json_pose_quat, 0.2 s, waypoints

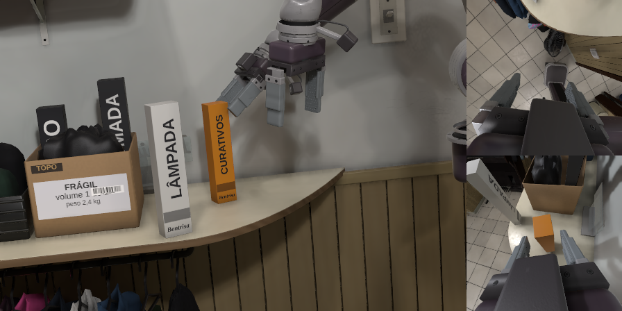R 633 118 200, 38 67 -64, 87 -49 0, 64. L 348 312 232, 17 -6 -98, -10 -99 4, 94. Camera -343 1411 449, 59 -78 -21, -81 -58 -9
{"right": {"position": [0.633, 0.118, 0.200], "rotation": [0.212, -0.781, -0.458, -0.368], "gripper": 0.064}, "left": {"position": [0.348, 0.312, 0.232], "rotation": [0.026, 0.994, -0.050, 0.089], "gripper": 0.094}}

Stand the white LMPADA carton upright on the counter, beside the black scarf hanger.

{"right": {"position": [0.617, 0.090, 0.228], "rotation": [0.213, -0.782, -0.459, -0.365]}, "left": {"position": [0.387, 0.328, 0.239], "rotation": [0.043, 0.983, -0.085, 0.160]}}
